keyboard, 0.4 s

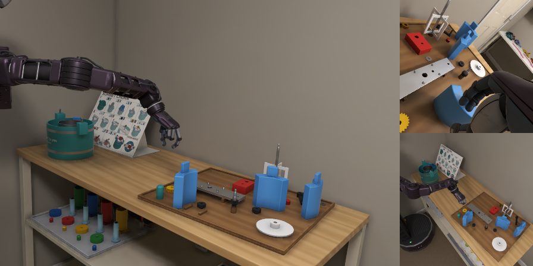R -84 344 1298, -1 100 1, 93 1 -38, 25, tips 13 20 104, 20 58 105, 5 58 105, -8 34 55, -18 33 50. Base. Camera 547, 2 22 97, 100 -7 0

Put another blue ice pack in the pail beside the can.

> d45 f22 s50 e11 x1
